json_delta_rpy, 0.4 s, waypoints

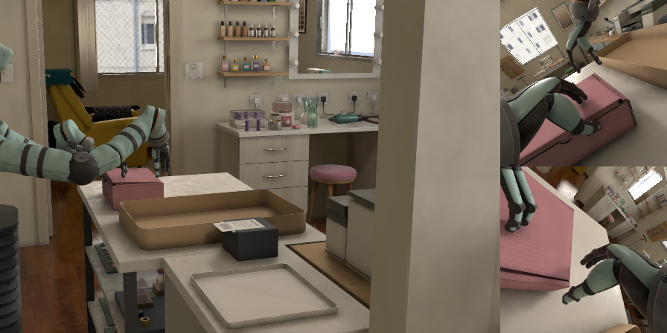R 633 -112 116, 2 -3 -100, 50 87 -1, 60, tips 13 2 106, 18 73 106, 4 77 105. L 490 -56 96, 22 -33 -92, -97 -2 -23, 47, tips 13 -11 104, 18 -69 105, 3 -71 105. Base. Camera 211 -2218 567, 32 93 -20, 95 -32 1

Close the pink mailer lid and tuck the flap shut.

{"right": {"position": {"x": -6.2, "y": -71.7, "z": 24.5}, "rotation": {"roll": -14.7, "pitch": -5.7, "yaw": 17.5}, "grip": 0.44, "thumb": {"thumb_x": 0.1, "thumb_y": 11.2, "thumb_z": -1.8}, "index": {"index_x": 0.0, "index_y": -12.8, "index_z": -0.1}, "middle": {"middle_x": 0.0, "middle_y": -17.0, "middle_z": -0.1}}, "left": {"position": {"x": -2.1, "y": 0.1, "z": -9.9}, "rotation": {"roll": -0.1, "pitch": 5.0, "yaw": 0.2}, "grip": 0.59, "thumb": {"thumb_x": 0.1, "thumb_y": 1.8, "thumb_z": -0.1}, "index": {"index_x": 0.0, "index_y": -0.9, "index_z": -0.1}, "middle": {"middle_x": 0.0, "middle_y": 3.0, "middle_z": 0.0}}, "base": {"forward": 0.0, "left": -0.1, "turn_left": 0.0}}
